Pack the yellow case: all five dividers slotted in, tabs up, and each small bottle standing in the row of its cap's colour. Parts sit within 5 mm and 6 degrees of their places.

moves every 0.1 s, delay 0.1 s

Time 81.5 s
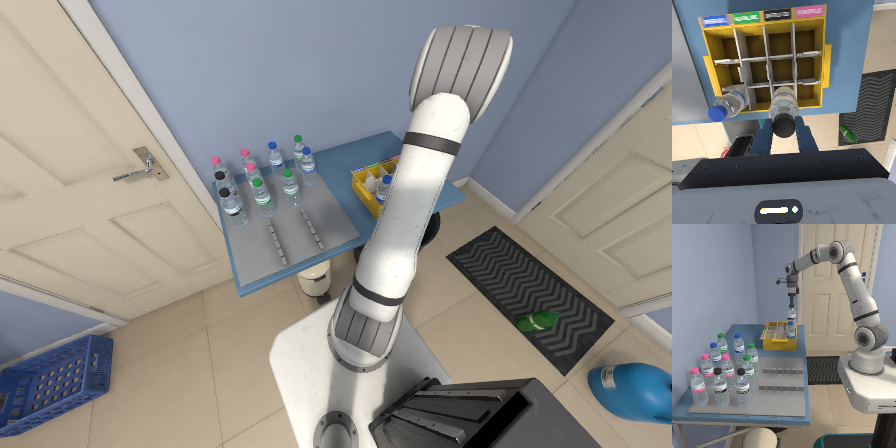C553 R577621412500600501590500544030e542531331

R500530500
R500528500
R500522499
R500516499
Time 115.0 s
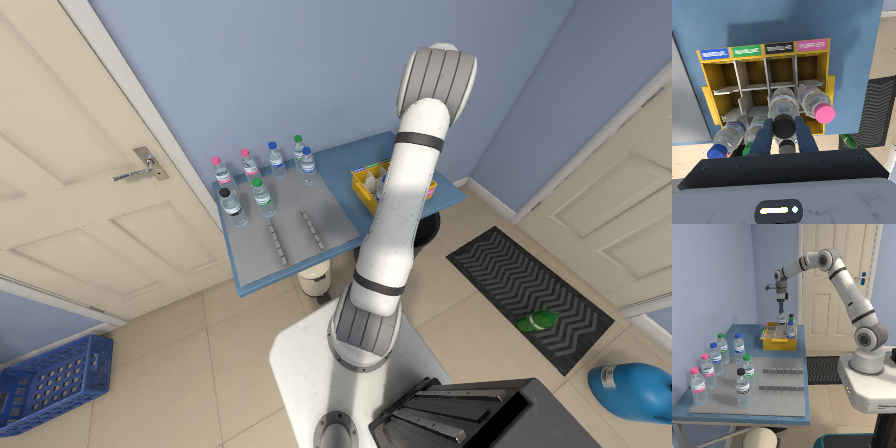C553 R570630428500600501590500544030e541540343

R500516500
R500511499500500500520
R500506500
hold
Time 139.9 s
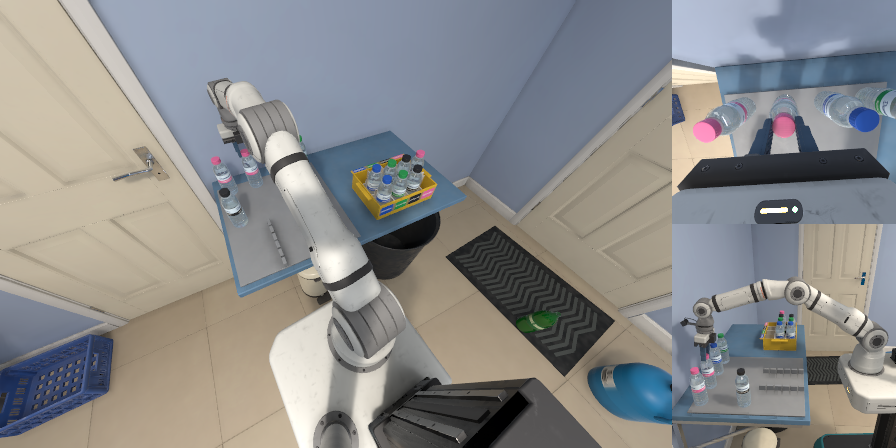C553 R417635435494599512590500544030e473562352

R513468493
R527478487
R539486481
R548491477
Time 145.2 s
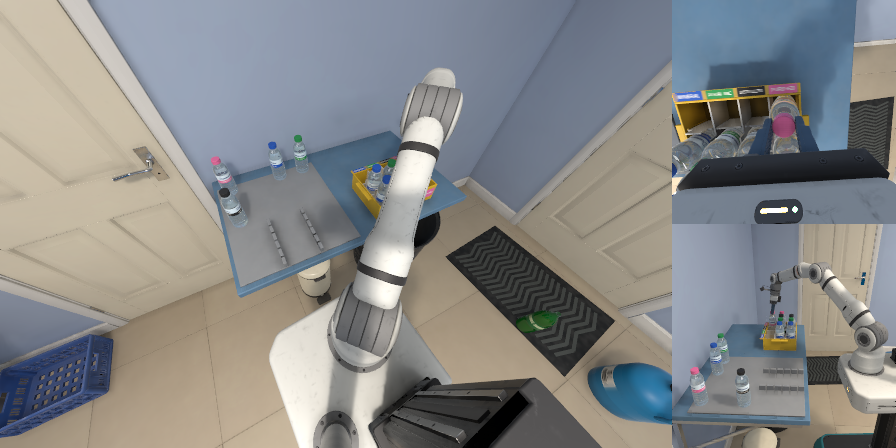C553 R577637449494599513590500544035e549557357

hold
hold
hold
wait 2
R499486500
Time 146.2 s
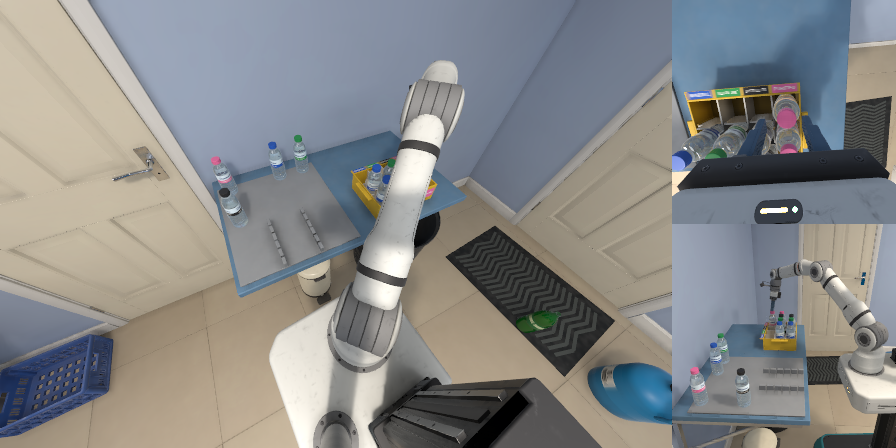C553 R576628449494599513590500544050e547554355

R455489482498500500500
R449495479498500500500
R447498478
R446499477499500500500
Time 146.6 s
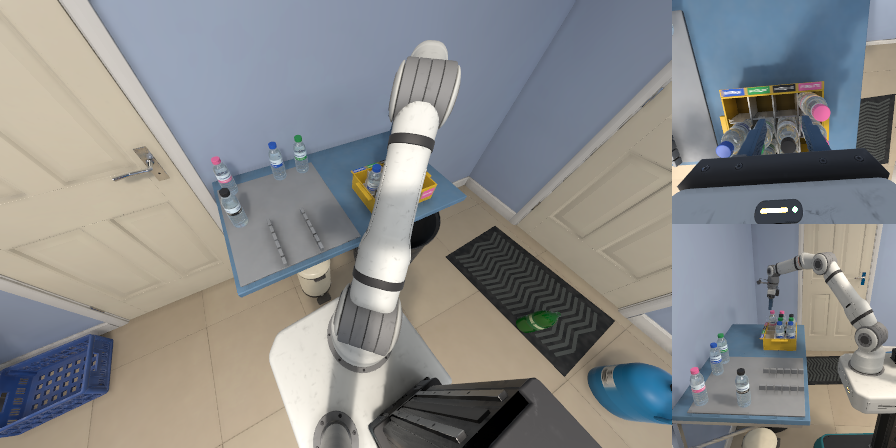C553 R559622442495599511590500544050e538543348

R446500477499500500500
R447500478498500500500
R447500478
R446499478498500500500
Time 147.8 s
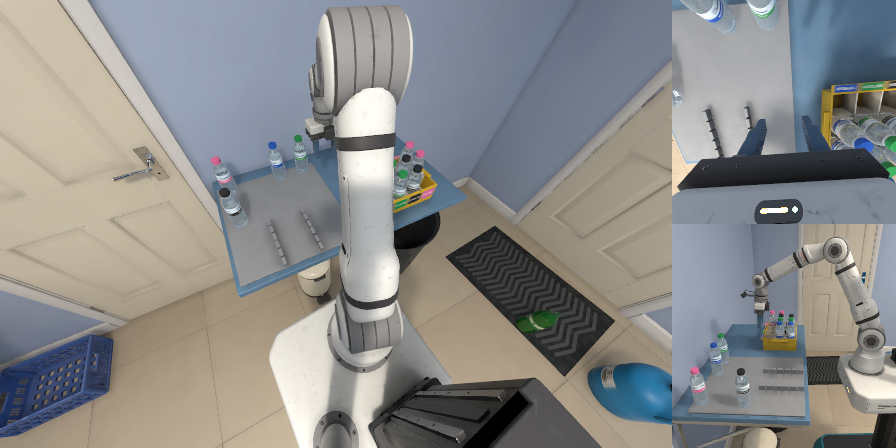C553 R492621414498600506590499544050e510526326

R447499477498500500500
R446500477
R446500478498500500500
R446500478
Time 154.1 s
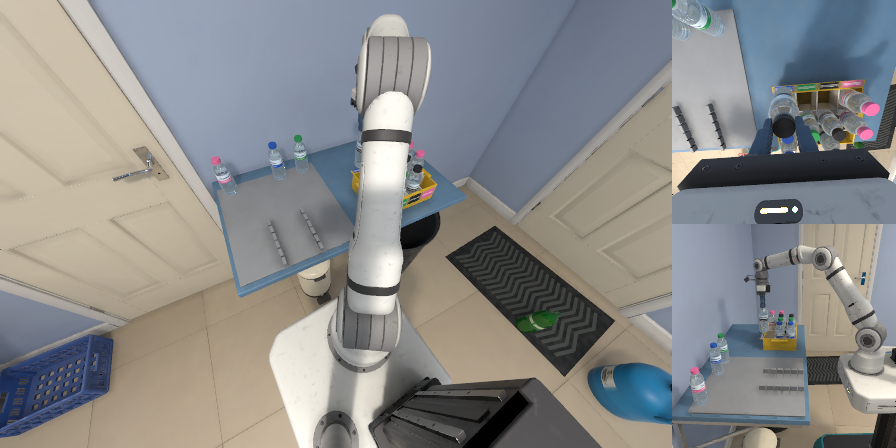C553 R533609435499600500590501544030e525537343

R555492512
R552494512
R540501510
R526506506
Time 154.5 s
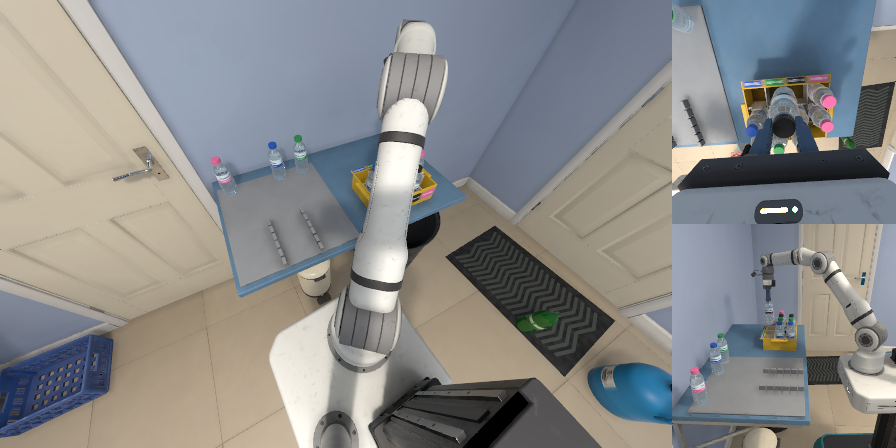C553 R555606440499600500590500544030e535544349

R512509502
R504510500
R500506500
hold
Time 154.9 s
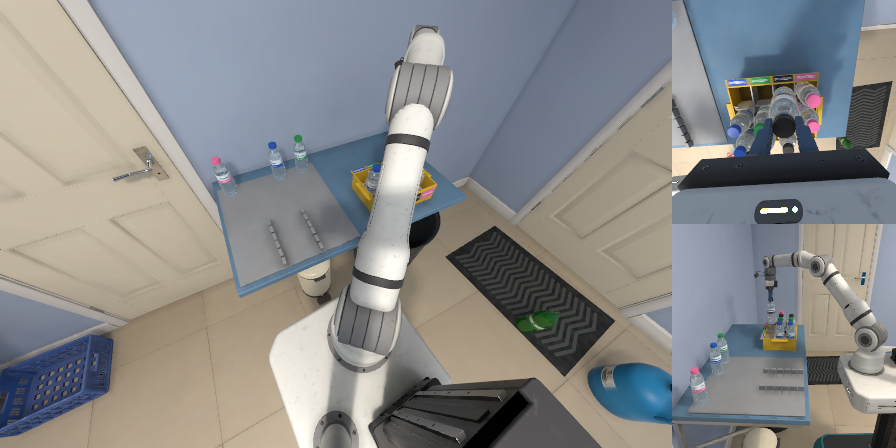C553 R563610442500600501590500544030e539547352

hold
hold
hold
R500505500499500500500
R501512500
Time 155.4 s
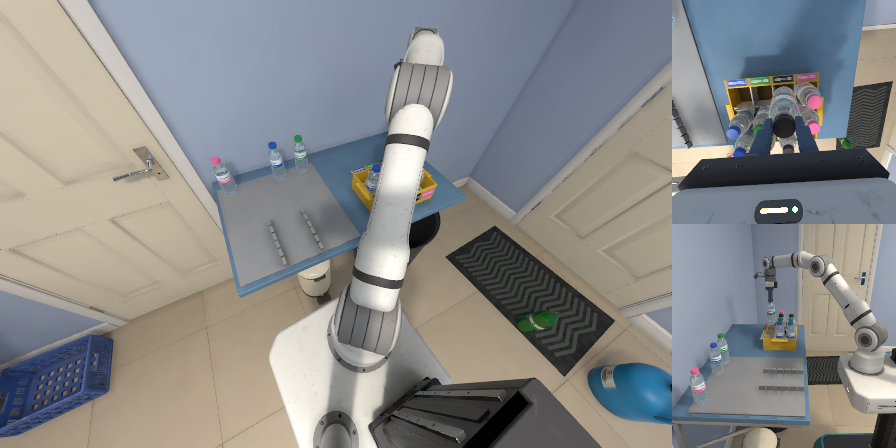C553 R563611442500600501590500544030e539547352

R501518500
R500519499
R500520499
R500521500
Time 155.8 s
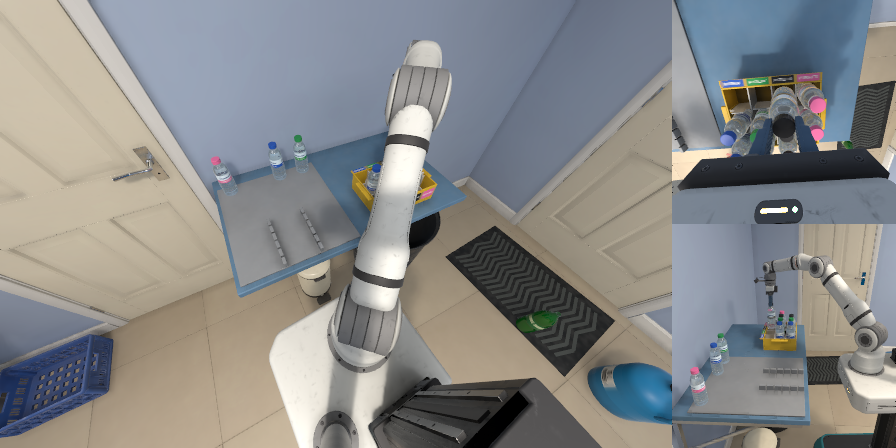C553 R563618442500600500590500544030e539548353

R500526500
R500530499
R500528499
R500522500
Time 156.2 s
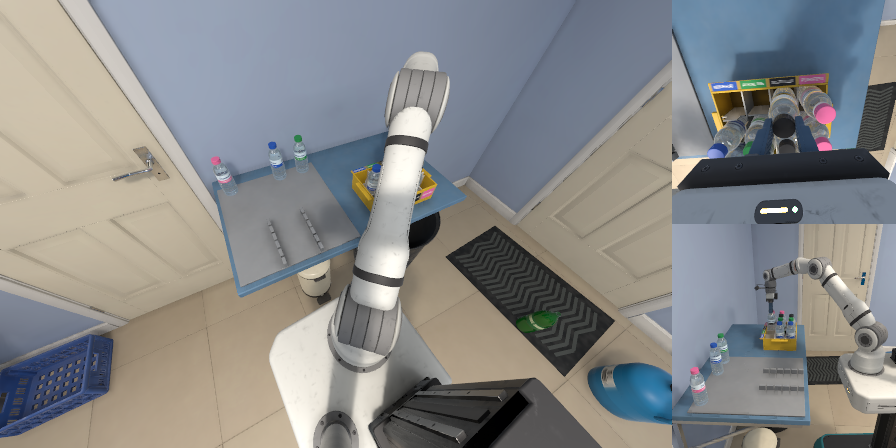C553 R563630442500600500590500544030e540550354

R500515500
R500511499500500500520
R500505499
hold
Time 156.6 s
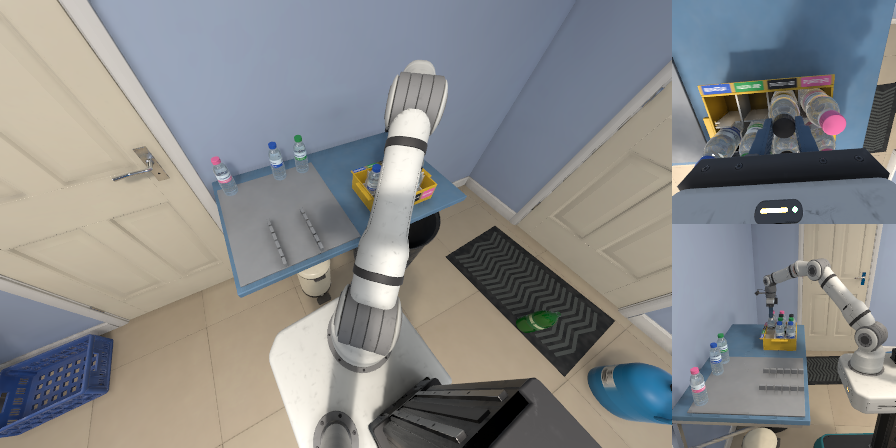C553 R563637442500600500590500544031e540552356

hold
R500500500
hold
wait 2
R500488500
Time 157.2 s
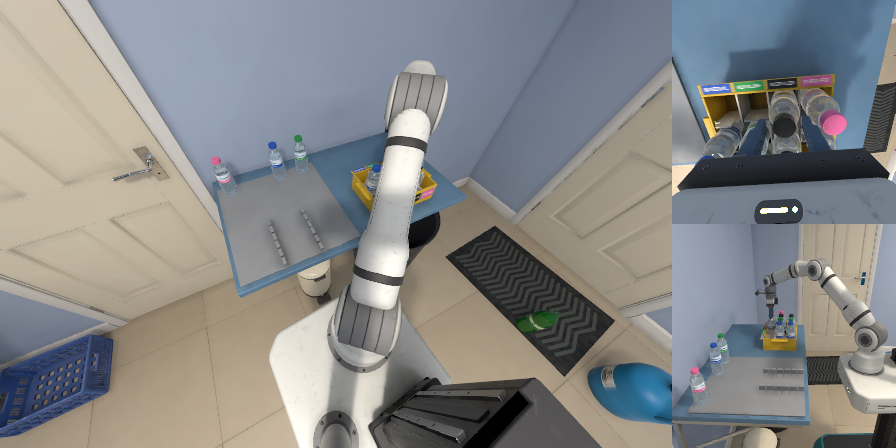C553 R563637442500600500590500544050e540552356

R498477500
R490473501501500500500
R480478503
R466486506501500501500
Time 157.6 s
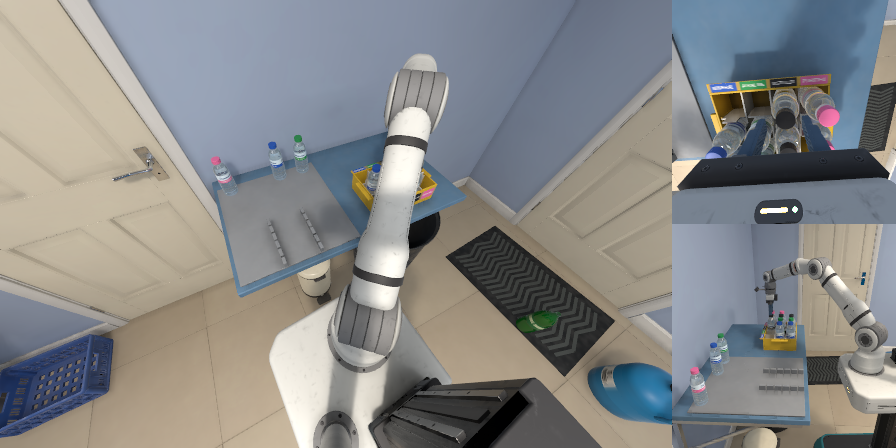C553 R561629443500600500590500544050e539550354

R455492508502500501500
R448496509502500501500
R447497509502500501500
R447497509502500502500
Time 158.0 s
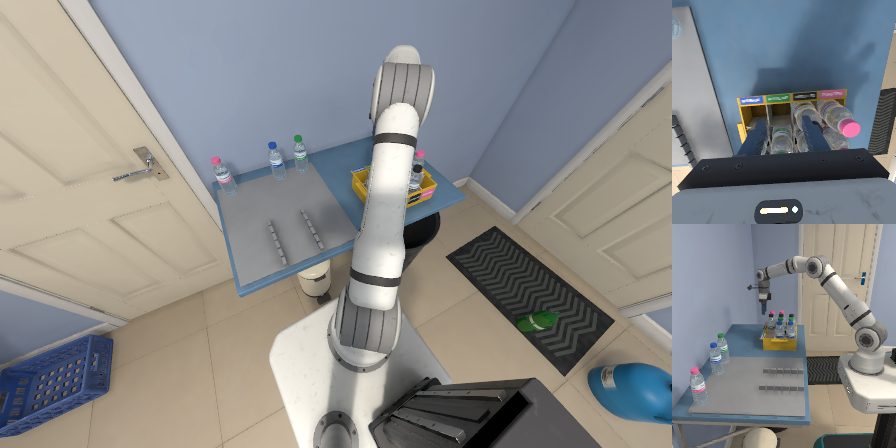C553 R544625446499600502590500544050e531547354

R446496509502500502500
R445495509502500501500
R445496509502500501500
R446497509502500501500
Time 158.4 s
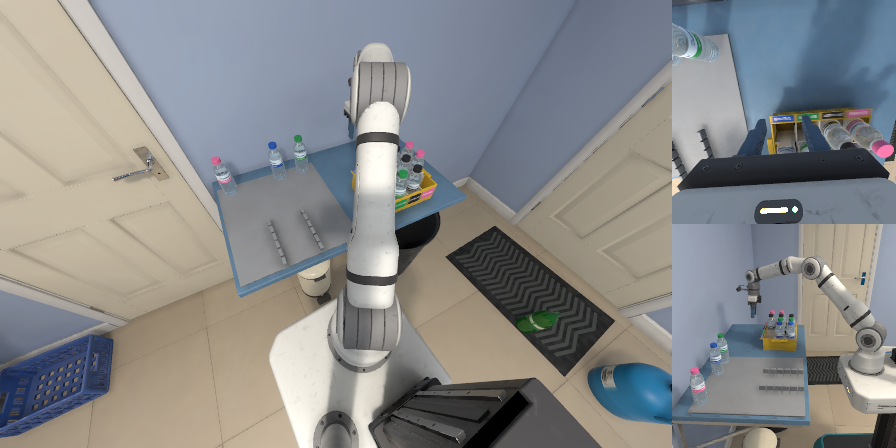C553 R522624449497600505590500544050e522547355

R447497509502500502500
R446497509502500502500
R446496509502500502500
R446496509503500501500
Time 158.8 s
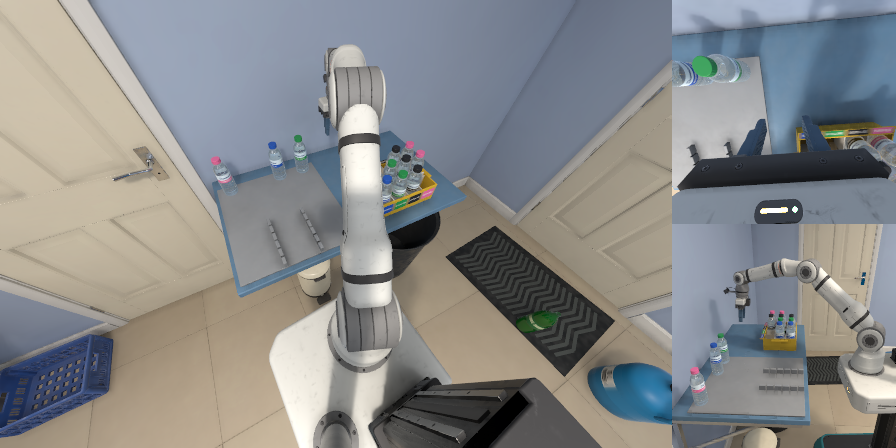C553 R500623453496600508590500544050e512550357

R446497509503500501500
R448497509
R452498508501500501500
R464503506501500501500
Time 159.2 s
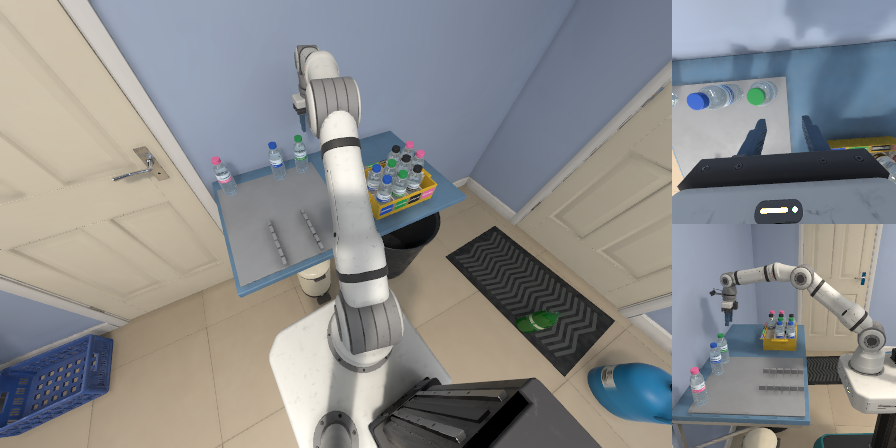C553 R477621457495599511590500544050e502556360

R477509504
R490511502
R497511501
R500506500
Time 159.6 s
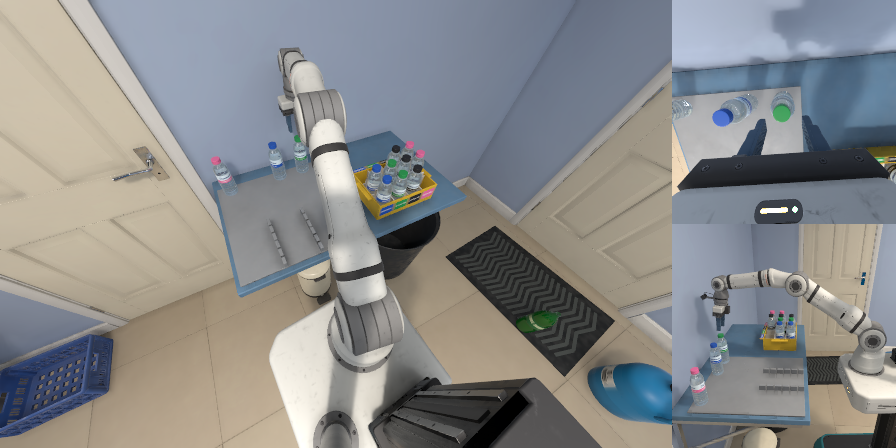C553 R466624459494599512590500544050e496561362

hold
hold
hold
hold
R498510500
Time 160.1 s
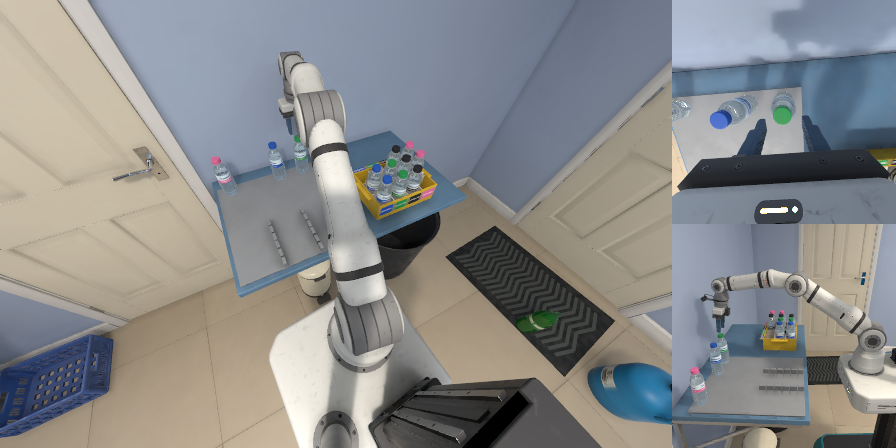C553 R466626459494599512590500544050e496561363

R497521501
R497526501
R499521501
R500513499
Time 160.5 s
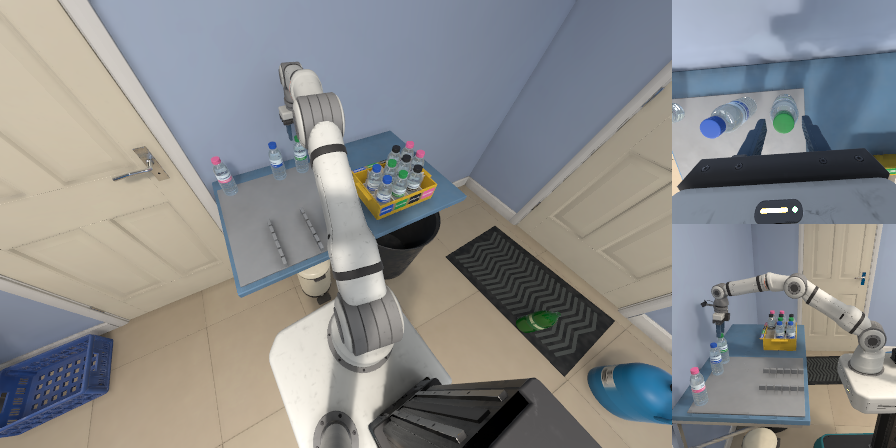C553 R465635459494599512590500544050e496564364

hold
hold
R501499500500500500468
hold
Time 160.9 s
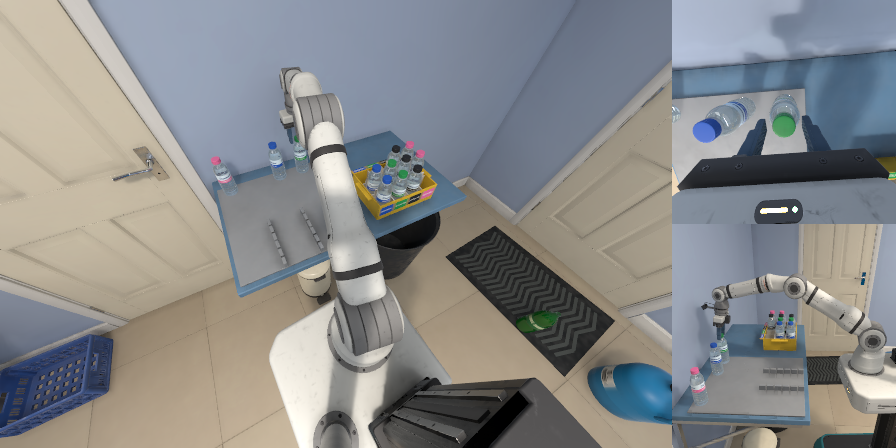C553 R465636459494599512590500544050e495564364

hold
hold
hold
hold
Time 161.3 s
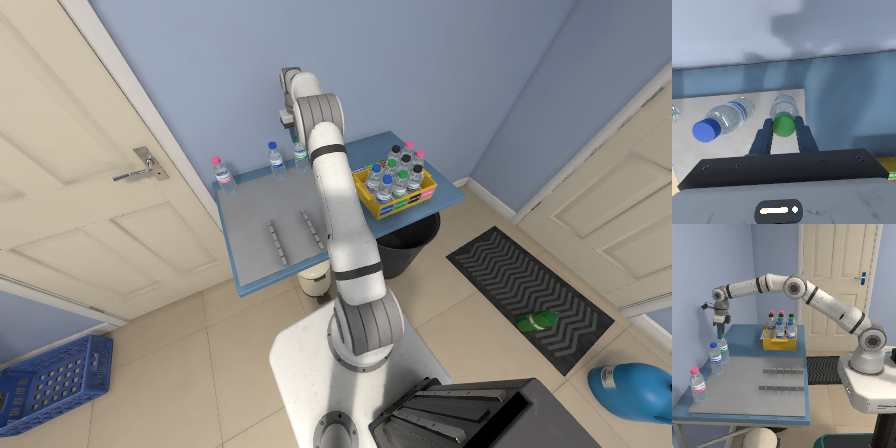C553 R465636459494599512590500544030e496564364

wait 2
R500487500
R501474499
R507465498
R515466495
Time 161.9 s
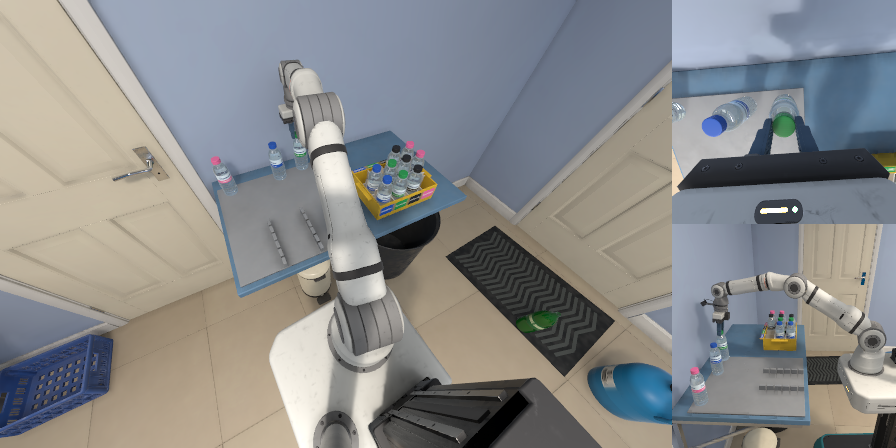C553 R466630459494599512590500544030e496563363

R529473491
R542482487
R551486485
R553486484
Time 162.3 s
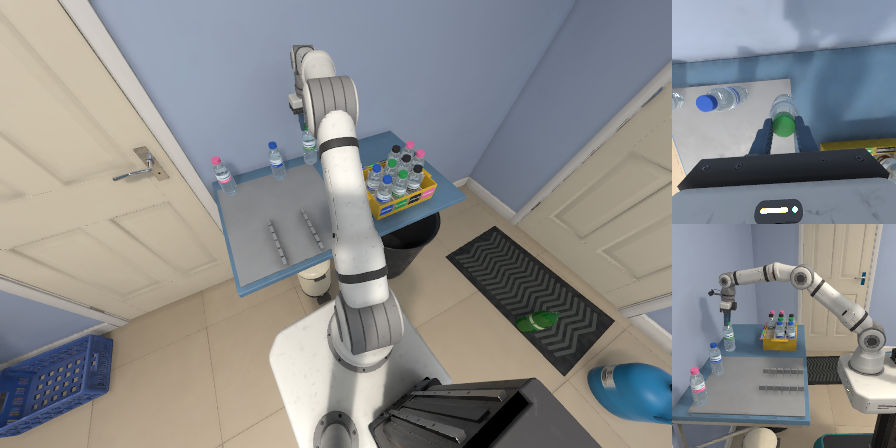C553 R479620455494599512590500544030e502554358

R553487484
R553487484
R553487484
R553487484
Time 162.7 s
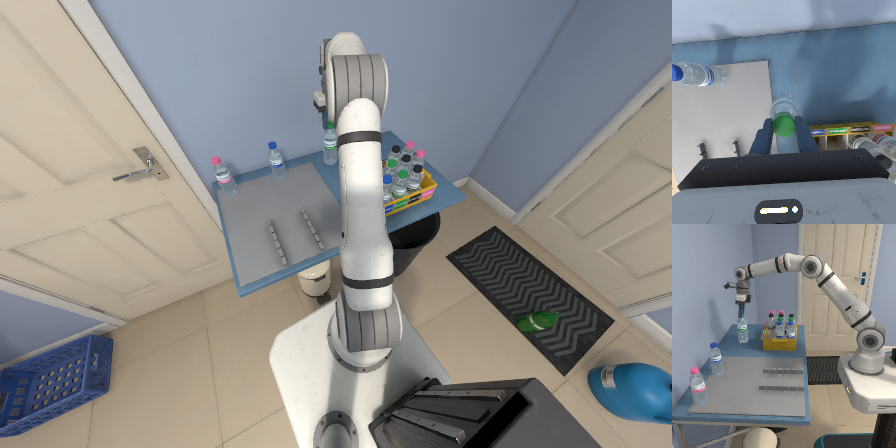C553 R501615449494599512590500544030e512544351

R553487484501500500500
R553487484
R553487483
R553487484
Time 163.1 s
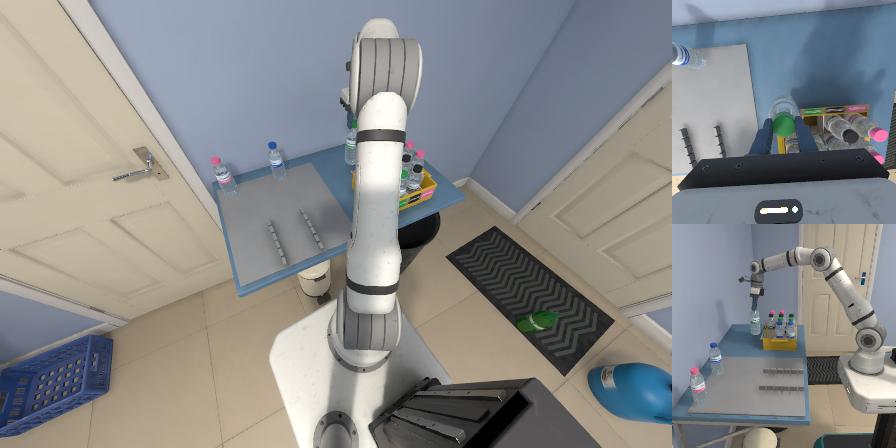C553 R523611442493599513590500544030e522537343

R552487485
R549490486
R537497489
R523504492
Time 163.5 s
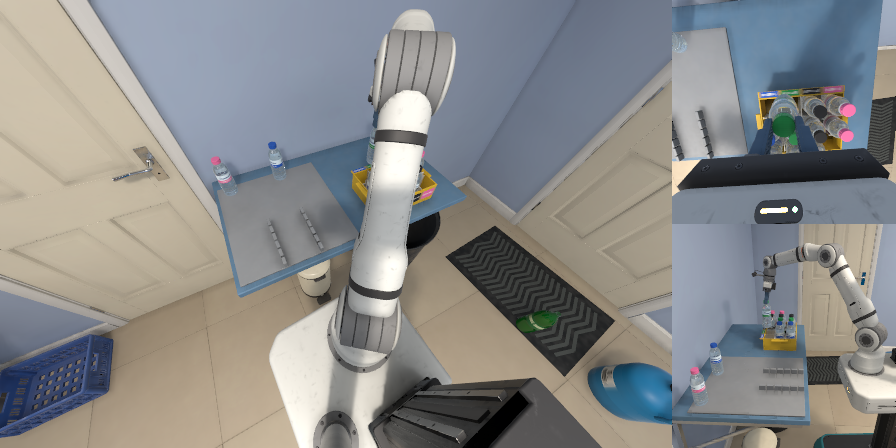C553 R544606436493599513590500544030e530534338

R510509496
R504509499
R501506500
hold
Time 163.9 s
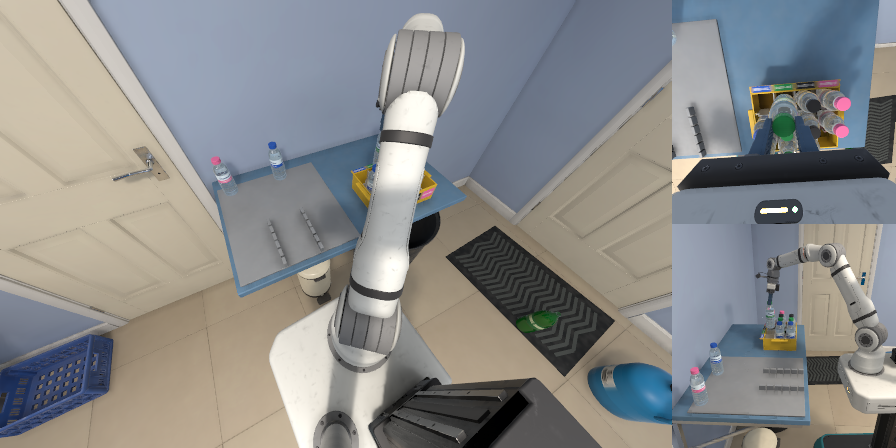C553 R548610435494599513590500544030e532534338

hold
hold
hold
R499505500
R499512500499500499500
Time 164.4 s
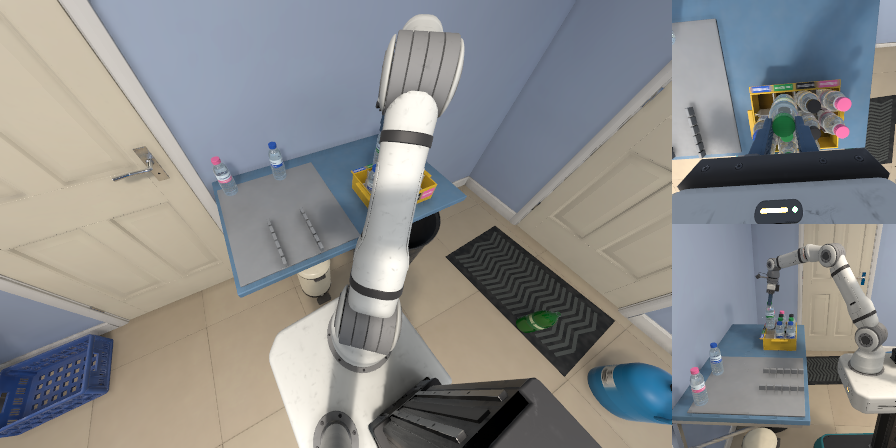C553 R548610435494599513590500544030e532534338

R500518500
R500520500
R500520499
R500521499
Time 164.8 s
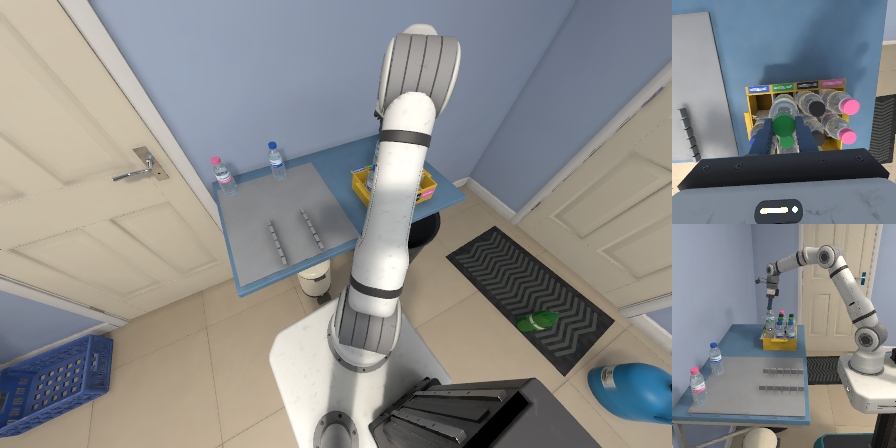C553 R548618435495599512590500544030e532535340

R500526499
R500530500
R500527500
R500522499
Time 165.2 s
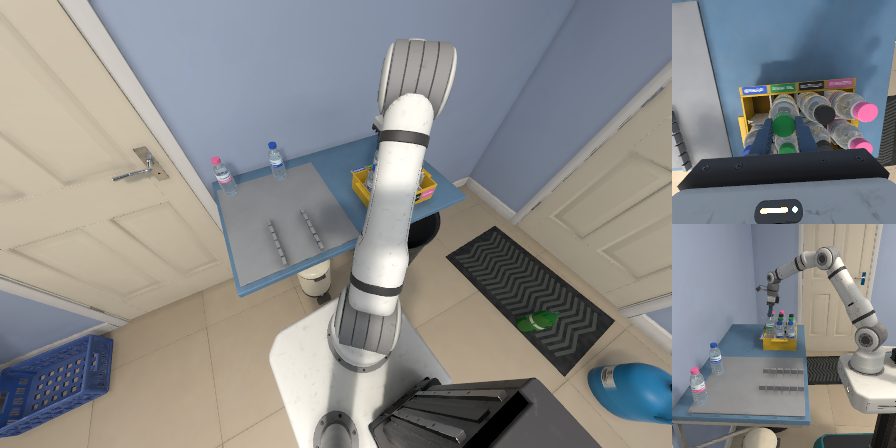C553 R548630435494599512590500544030e533537342

R500516499
R501511499500500500520
R501505500
R500501499
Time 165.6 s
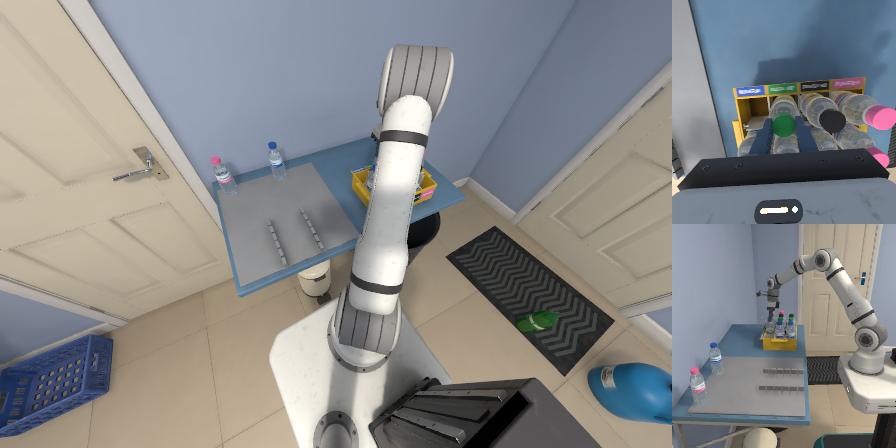C553 R548637435494599512590500544030e534539345

hold
hold
R500500500
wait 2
R499487500
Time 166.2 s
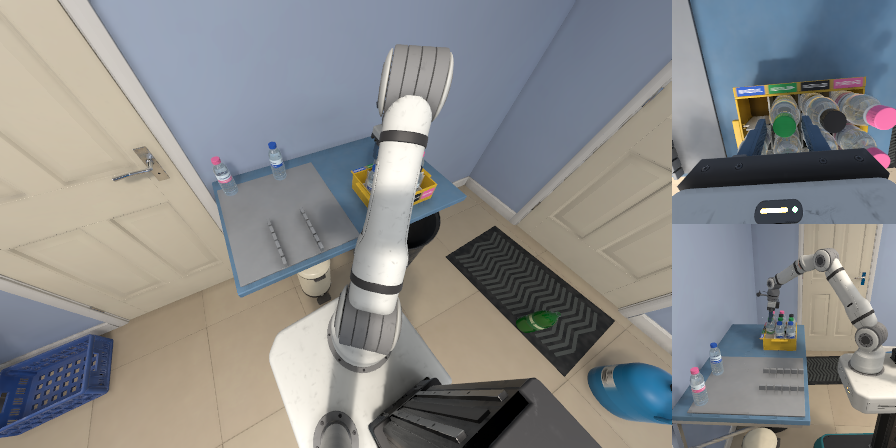C553 R548637435494599512590500544050e534539345

R497475500
R488472501
R476478503
R461488505499500500500
